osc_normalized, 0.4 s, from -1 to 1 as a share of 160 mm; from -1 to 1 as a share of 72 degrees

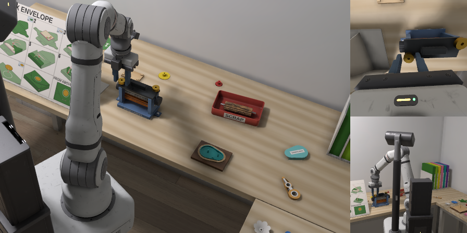R 405 282 117, 0 0 -100, 40 -91 0, 35. Base. Camera -347 -748 1205, 50 50 -70, 74 -67 6

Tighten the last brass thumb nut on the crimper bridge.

[0.000, 0.000, 0.000, -0.001, 0.000, 0.006, 0.76, 0.000, 0.000, 0.000]
